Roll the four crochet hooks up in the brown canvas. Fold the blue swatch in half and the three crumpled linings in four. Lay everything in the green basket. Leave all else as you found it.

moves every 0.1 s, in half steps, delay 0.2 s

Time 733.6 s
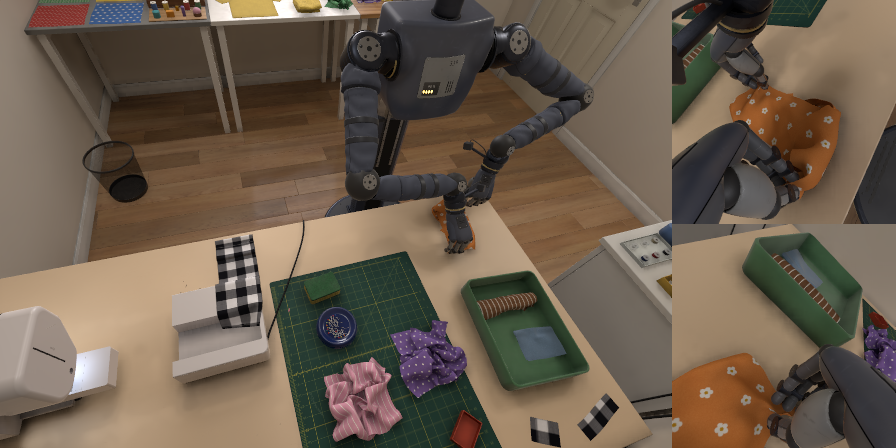C554 R619729396500600500535500406007t515533624i521555626m504555625r488555622l472558609e533664401 L635721441494597525527477594000t515462625i522448626m504448626r487453622l472451609e712646491

R498506501t500505500i500494499m500495500r500495500l501495500
Rt500506500m500495500r500496500l501495500
Rt500503499i500499499m500499499
R498506501t500508498i500496499m500498499l500497500
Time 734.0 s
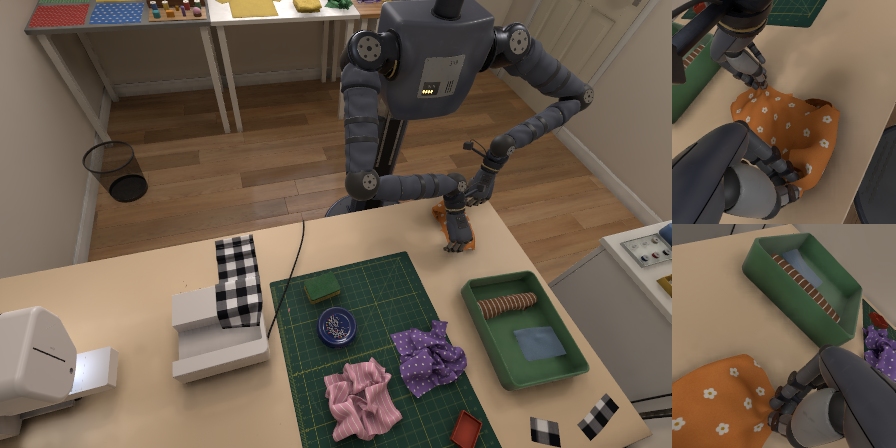C554 R619729396500600500535500406000t515535625i521550625m504550626r488549622l472552609e533664401 L635721441494597525527478594000t515462625i522448626m504448626r487453622l472451609e712646491

Rt501513496i499493498m500496498
Rt501515495i499491497
R498504501
hold
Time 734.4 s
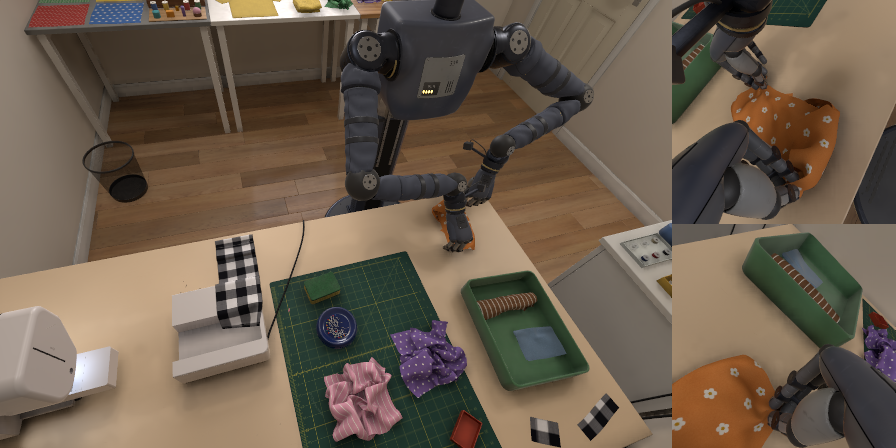C554 R619729396500600500535500406000t515535625i521549625m504550626r488547622l472549609e533664401 L635721441494597525527478594000t515462625i522448626m504448626r487453622l472451609e712646491

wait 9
R498506501
hold
hold
R498504501
hold
hold
hold
hold
hold
R497506499
hold
hold
R500502500500498500500t501518494i499492496m501495497
R502498499500496500500t502524491i498488495m501493496
R505490497500492500500t502525490
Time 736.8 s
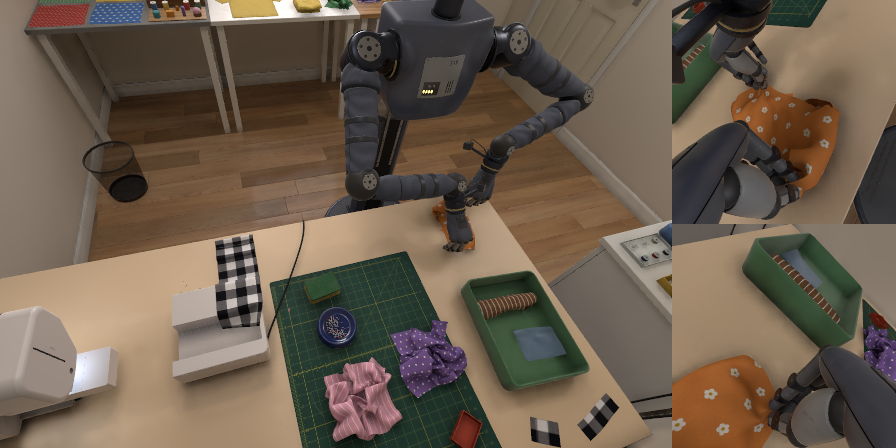C554 R619729396500600500535500406000t515535625i521548625m504550626r488547622l472549609e533664401 L635721441494597525527478594000t515462625i522448626m504448626r487453622l472451609e712646491

R509480495500488500500
R512474496500484500500
R513472495500484500500t504525490i502487495
R515470494500482500500
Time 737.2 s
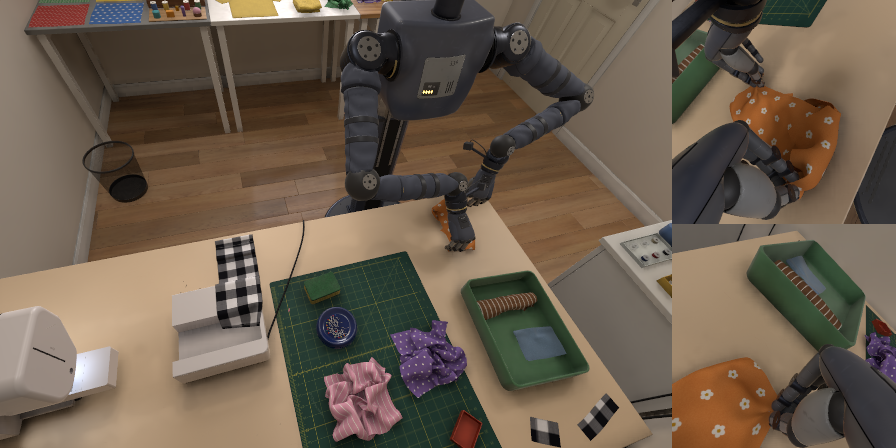C554 R621726395500600500542500409000t513536625i517549625m504549625r488547622l472549609e532662399 L635721441494597525527477594000t515462625i522448626m504448626r487453622l472451609e712646491

R515470494500482500500
R514470493500482500500
R514470493500482500500e502472483
R513474495500484500500
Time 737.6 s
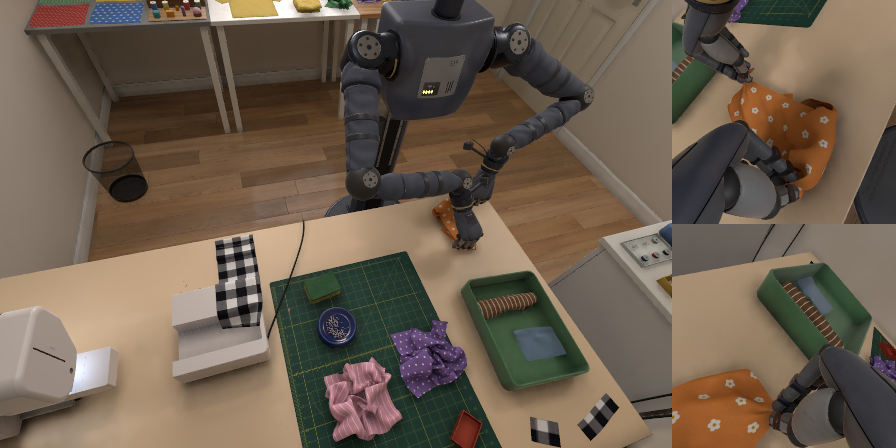C554 R624719394500600500553500415000t514536625i517549625m504549625r488547622l472549609e532657396 L635721441494597525527477594000t515462625i522448626m504448626r487453622l472451609e712646491

R510478497500488500500
R508484498502492499500
R505490497502494499500
R501494497
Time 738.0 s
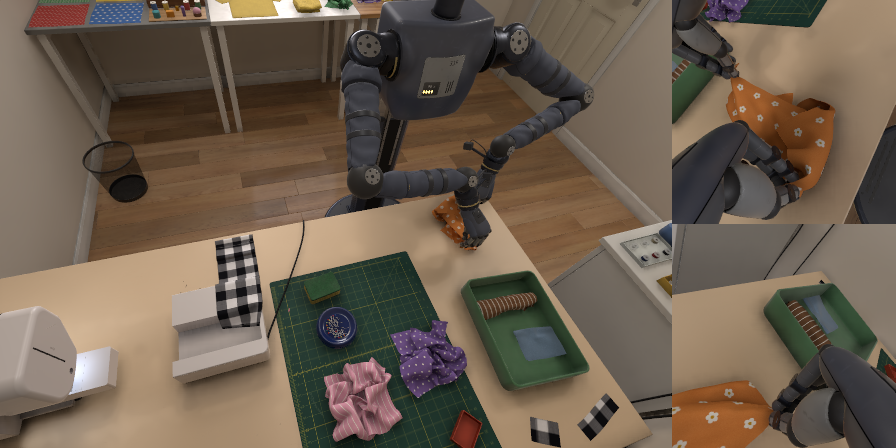C554 R626714393500600500562500422000t514536625i517549625m504549625r488547622l472549609e533653393 L635721441494597525527477594000t515462625i522448626m504448626r487453622l472451609e712646491

hold
R500500500
hold
hold
